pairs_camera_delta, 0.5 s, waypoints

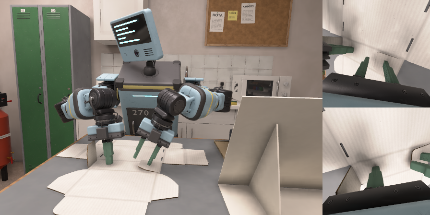R -173 177 694, 11 99 -1, 99 -11 -10, 0. L -59 166 685, -44 88 17, 90 45 0, 40. Base. Camera 300, 2 -99 -15

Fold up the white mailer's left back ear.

R: position x=+1 y=+9 z=+2 rotation rx=+0.6 ry=-0.1 rz=+0.1 | L: position x=+13 y=-59 z=-11 rotation rx=-0.6 ry=+1.9 rz=-11.5 grip=-1 | base forward=+0 left=+0 turn_left=+0.0
